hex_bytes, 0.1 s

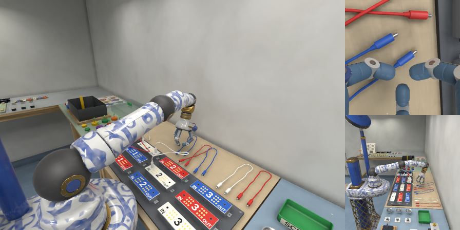R 47 492 782, -18 94 -29, -98 -19 0, 21, tips 0 -18 133, 16 9 133, -16 9 133. Base. Camera 538, 1 37 93, 100 -1 0

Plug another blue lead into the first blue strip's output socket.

83A81884E7B98897FADA8800800800800800800800800800800800800
